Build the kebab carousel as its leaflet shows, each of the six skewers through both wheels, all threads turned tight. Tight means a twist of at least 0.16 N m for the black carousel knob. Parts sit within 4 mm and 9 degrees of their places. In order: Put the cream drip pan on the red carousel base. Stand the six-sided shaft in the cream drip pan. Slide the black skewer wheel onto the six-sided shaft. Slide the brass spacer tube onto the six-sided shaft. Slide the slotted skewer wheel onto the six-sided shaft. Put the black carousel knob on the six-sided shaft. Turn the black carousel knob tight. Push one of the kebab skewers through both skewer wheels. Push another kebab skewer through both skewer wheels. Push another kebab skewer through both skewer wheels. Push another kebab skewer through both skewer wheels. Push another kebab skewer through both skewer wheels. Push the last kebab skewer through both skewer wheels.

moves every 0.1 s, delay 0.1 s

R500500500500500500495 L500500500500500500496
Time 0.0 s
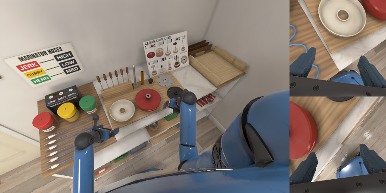C554 R545683356484594530594524476094e547653263 L449682324521580557597490478094e446652213

R497498503499501502500 L501497507502501500500
R492495509499502506486 L503493519504503500488
R487492517498504511500 L505490533506505501500
R483490523497506515489 L507486545509507501492
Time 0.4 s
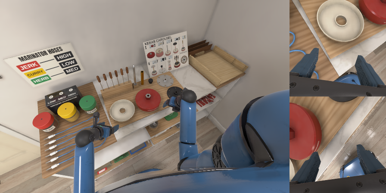C554 R543682359479593530592529474080e548653266 L450680330523577559596491475082e446653216

R481488526497507516500 L508484551510509501500
R480487527497506517491 L508483551510509502497
R480487526497506517500 L507484543509507501500
R480486525497507517491 L505488532507505500500
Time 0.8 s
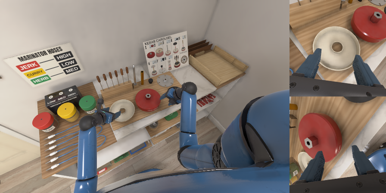C554 R535677370459587528579549464061e549651276 L454674351529569566592497462071e444653232

R480485525497507518500 L503493518505503500500
R480485525497506518491 L501497506
R481486526497506517500
R481486526497507516496 L500499500
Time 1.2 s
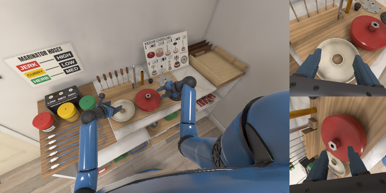C554 R526671382440574529559566454043e551649287 L455671358532565569591500458071e443652240

R484488522497506514500
R488491517498504511500 L500500500
R493494510490511511500
R497497503475524514500
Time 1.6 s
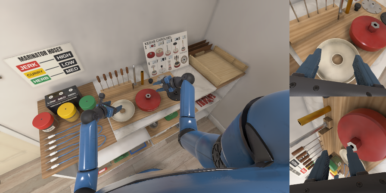C554 R520666391429563532540573445039e552646294 L455671358532565569591500458071e443652240

R500499499465531515500
R500499499463532516500
R500499500463532516500
R500501500462533516500
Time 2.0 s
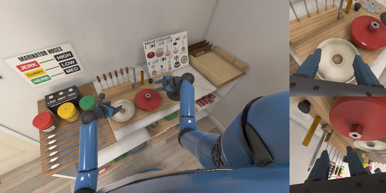C554 R519666391429562532491538408039e552646295 L455671358532565569591500458071e443652240

R500500500462533516500
R500500500463532516500
R500499500463532517500
R500499500463533517500
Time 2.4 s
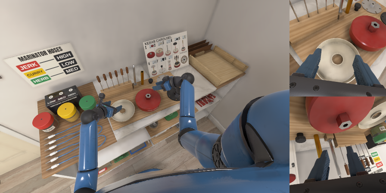C554 R519666391429562532444477420039e552646295 L455671358532565569591500458071e443652240

R500500499462533516500
R500500499462532516500
R500500500463532516500
R500500500463532516500
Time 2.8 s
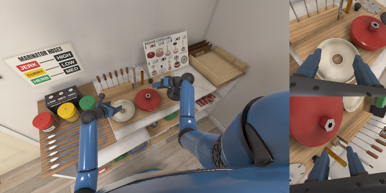C554 R519666391429562532430434472039e552646295 L455671358532565569591500458071e443652240

R500500500462533517500
R500499500462533517500
R500499500463532516500
R500499500463532516500
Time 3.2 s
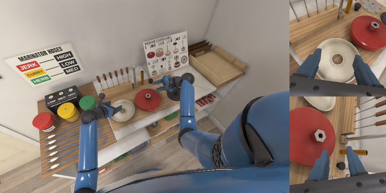C554 R519666391429562532459426553039e552646295 L455671358532565569591500458071e443652240

R500500500463533516500
R500500499463533516500
R500500499462532517500
R500500500463532517500
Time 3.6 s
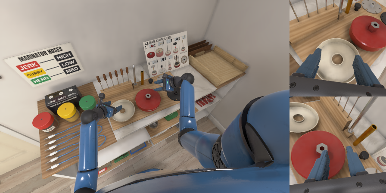C554 R519666391429562532505459591039e551646294 L455671358532565569591500458071e443652240

R500499500473524512500
R500499500488511505500
R500500500497502501500
hold
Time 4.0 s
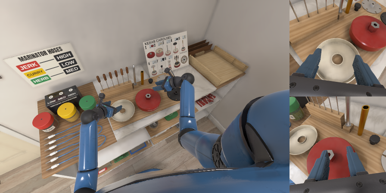C554 R519666391429562532541500591039e552646294 L455671358532565569591500458071e443652240

hold
B499497502
B498491509
B496482518
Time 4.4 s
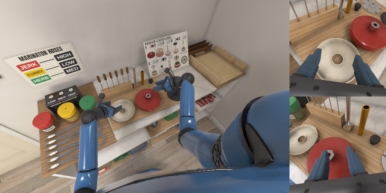C554 R520666391429562532541500591039e552646295 L455671358532565569591499458071e444652240

B494473526
R504500500 L503499500500500501500 B492465533
L504499500 B492459538
B491455542
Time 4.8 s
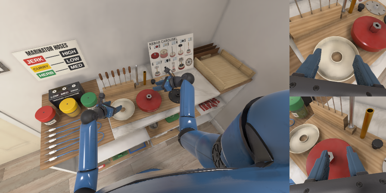C554 R520666391429562532541500591039e553646295 L455671358532565569591500458071e444652240

B491453544
B491453545
B491456543
B491460540
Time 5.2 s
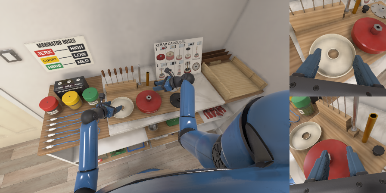C554 R519666391428562532541500591039e550646294 L455671358531565569591500458071e441652241

B493464535
B494471528
B495480519
B497489511
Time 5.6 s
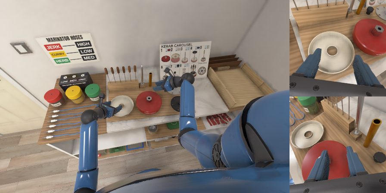C554 R519666391428562532541500591039e550646294 L455671358531565569591500458071e441652240

hold
hold
hold
hold
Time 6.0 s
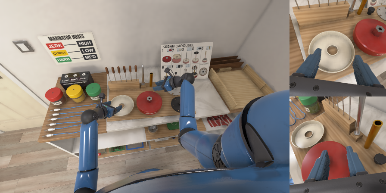C554 R520666391429562532541500591039e552646295 L455671358532565569591500458071e444652240

hold
hold
hold
hold
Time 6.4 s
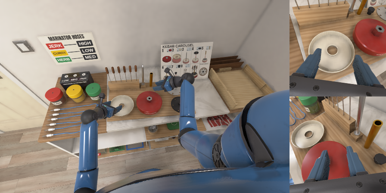C554 R519666391428562532541500591039e551646295 L455671358532565569591500458071e443652240

hold
hold
R496495509 L501507507
R491490521 L503515515
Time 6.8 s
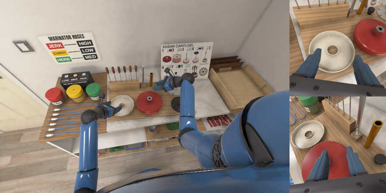C554 R519666392429562532541500591039e552646295 L455672358532565569591500458071e444652240

R486485532500501500500 L504523523500501500500
R482482540 L503528528
R480481543500501500500 L502525524500501500500
R481481541 L502517517
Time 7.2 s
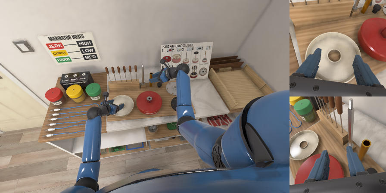C554 R513659407429562532541500591039e550639307 L457682369532565569591500457071e443651247

R485483532 L501508508
R490487521500501500500
R496493510
hold
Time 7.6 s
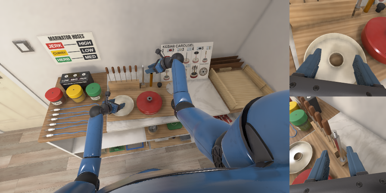C554 R507653419429562533542501591039e548629320 L457686372533565569590500457071e443649251

hold
hold
L502509503500500500497
L504518507
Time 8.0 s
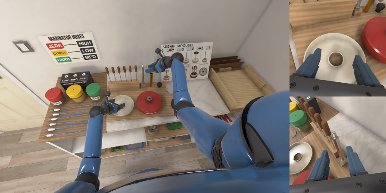C554 R507653420429562533543500591039e548629321 L457686372533565569590500457071e443649252

L505522509
L505523509500500500494
L504520508
L503516506
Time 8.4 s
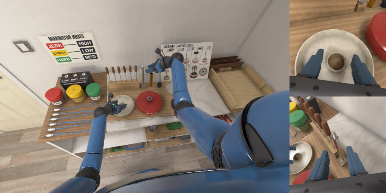C554 R507653420429562533543500590039e548629321 L459696376533565569590500457062e443648256

L502508503
L501503500
hold
L500499500500500500476
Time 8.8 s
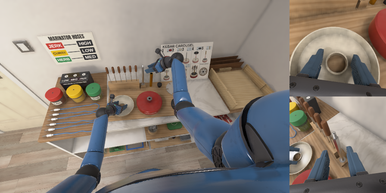C554 R507653420429562533543500591039e548629321 L460699377533565569590500457062e443647258

hold
hold
hold
hold
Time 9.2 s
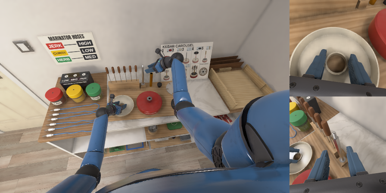C554 R507653420429562533543500591039e548629321 L460699377533565569590500457050e443647258

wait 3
L500489499
L503478500
L513467501500501500500
L524463502500502500500
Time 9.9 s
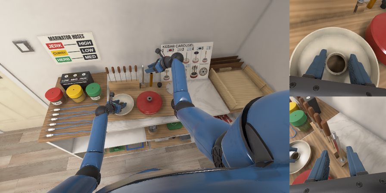C554 R507653419429562533543500591039e548629321 L461693377533565568590500457050e444648257

L534465503501502500500
L542471503501503500500
L546478503500503500500
L548483504500503500500
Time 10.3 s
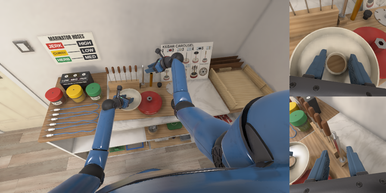C554 R507653420429562533543500591039e548629321 L477679378535565567589500454050e447647259

L549490505500503499500
L549495505500503499500
L549497504500503500500
L546499505501503500500
